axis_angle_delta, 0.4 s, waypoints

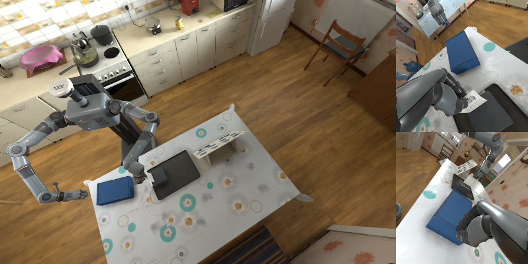R 598 -162 152, 0 10 -99, 7 99 10, 0, tips 17 41 123, 24 52 125, 6 50 124, -13 41 61. L 590 297 201, -9 35 -93, -27 90 36, 0, tips 17 -39 123, 24 -51 125, 6 -52 123, -13 -42 57. Base. Camera 936 695 1403, -45 4 -89, 22 97 -7

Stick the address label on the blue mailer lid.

right position: 0.1 0.1 0.0; gripper: 0.0; thumb: 0.0 0.3 -0.1; index: 0.0 -0.3 -0.1; middle: 0.0 0.0 -0.1; ring: 0.0 0.0 0.0
left position: 0.0 0.0 1.8; rotation: -0.98 -0.21 -0.01 4.8; gripper: 0.0; thumb: 0.2 -1.3 -0.5; index: -0.1 0.7 -0.3; middle: 0.0 0.5 -0.3; ring: 0.0 0.1 0.0
base: 0.0 0.0 0.0
